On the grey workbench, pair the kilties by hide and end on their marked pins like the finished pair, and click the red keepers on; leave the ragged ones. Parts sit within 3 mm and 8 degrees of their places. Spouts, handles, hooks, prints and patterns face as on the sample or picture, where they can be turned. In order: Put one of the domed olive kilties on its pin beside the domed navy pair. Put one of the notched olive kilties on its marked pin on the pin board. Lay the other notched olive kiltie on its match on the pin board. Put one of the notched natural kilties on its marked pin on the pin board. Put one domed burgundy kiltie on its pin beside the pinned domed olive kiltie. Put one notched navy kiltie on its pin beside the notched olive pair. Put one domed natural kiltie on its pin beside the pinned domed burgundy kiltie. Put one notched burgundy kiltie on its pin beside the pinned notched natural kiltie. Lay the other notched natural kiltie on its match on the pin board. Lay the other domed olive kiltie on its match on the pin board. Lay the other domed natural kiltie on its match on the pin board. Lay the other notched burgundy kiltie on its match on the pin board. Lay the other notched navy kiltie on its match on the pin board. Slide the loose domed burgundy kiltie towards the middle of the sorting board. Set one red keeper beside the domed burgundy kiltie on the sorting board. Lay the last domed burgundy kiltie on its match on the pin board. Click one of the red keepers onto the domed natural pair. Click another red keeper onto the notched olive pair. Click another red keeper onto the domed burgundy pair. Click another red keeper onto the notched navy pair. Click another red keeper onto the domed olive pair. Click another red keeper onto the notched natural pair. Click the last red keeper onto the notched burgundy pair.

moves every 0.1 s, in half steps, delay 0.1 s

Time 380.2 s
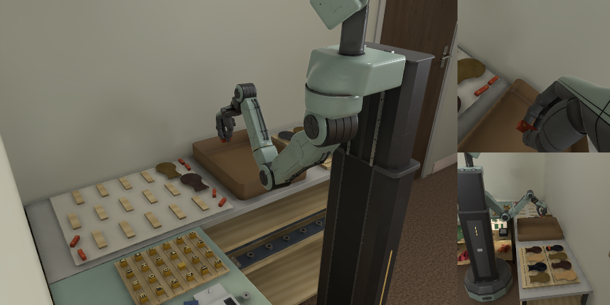C526 R496672644500600500447500585008t520539648i531566650m508567649r487551568e542674563

B495500500
B490500500
B485500500
B481500500
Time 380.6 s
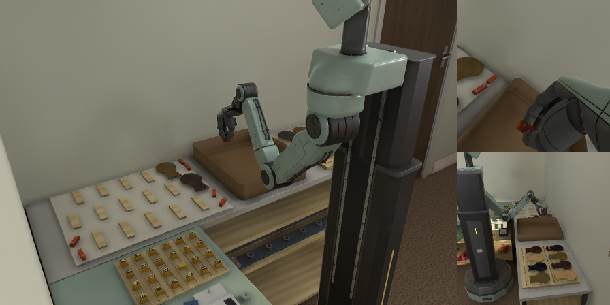C526 R499672645500600500447500585008t520539648i531566650m508567649r487551568e544674564

B476500501
B471500501
B467500501
B463500501
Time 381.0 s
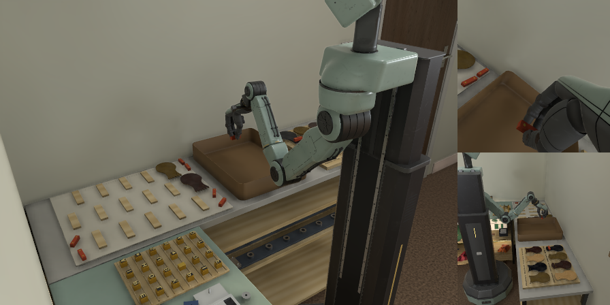C526 R508672651500600500447500585008t520539648i531566650m508567649r487551568e552674570

B458500501
B454500501
B451500501
B448500501
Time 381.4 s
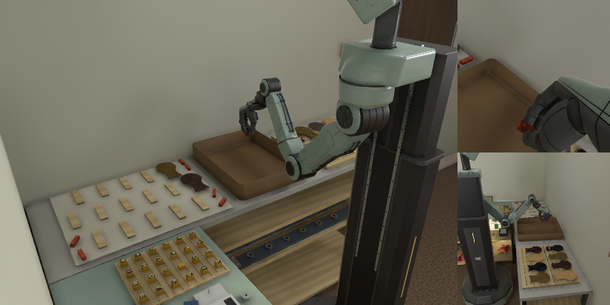C526 R522672660500600500446500584008t520539648i531566650m508567649r487551568e568674580

B446500501
B443500501
B441500501
B439500501
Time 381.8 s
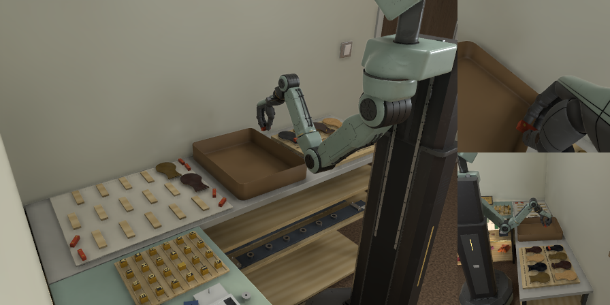C526 R545672674500600500446500584008t520539648i531566650m508567649r487551568e588674592

B437500502
B436500502
B435500502
B435500501
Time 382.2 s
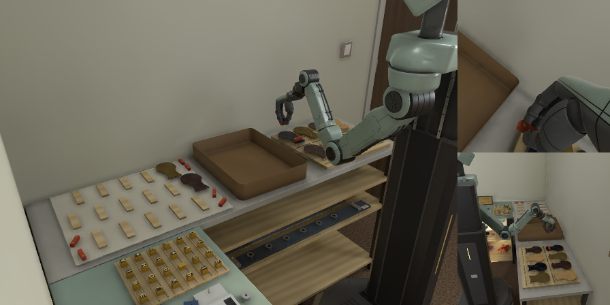C526 R565672687500600500446500584008t520539648i531566650m508567649r487551568e611674607

B435500501
B436500501
B436500502
B438500502
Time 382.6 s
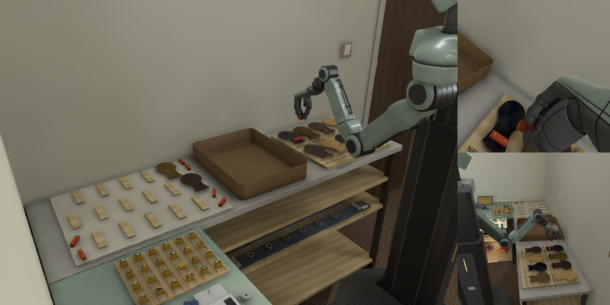C526 R589672703500600500445500584008t520539648i531566650m508567649r487551568e636674623

B439500501
B441500501
B444500501
B446500501
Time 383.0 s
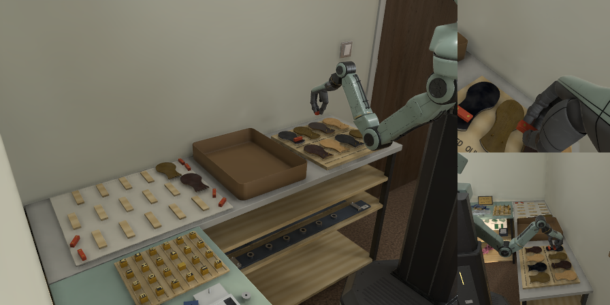C526 R612672718500600500445500584008t520539648i531566650m508567649r487551568e659674638

B449500501
B452500501
B456500501
B460500501
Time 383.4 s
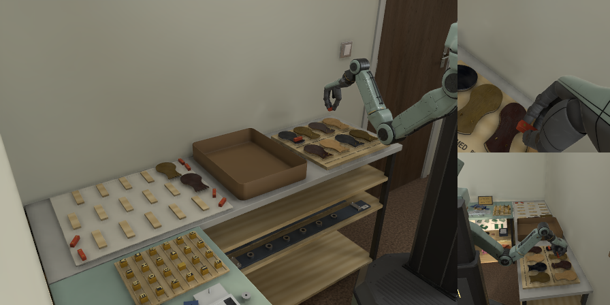C526 R633672731500600500445500583008t520539648i531566650m508567649r487551568e678674650

B464500501
Rt503523492i497487494m499488494r500501499 B468500501
B472500501
B477500500
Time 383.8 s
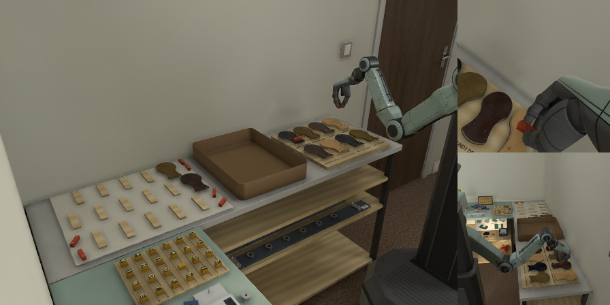C526 R644672739500600500445500583008t520539648i531566650m508567649r487551568e691674659

B482500500
B487500500
B492500500
B496500500
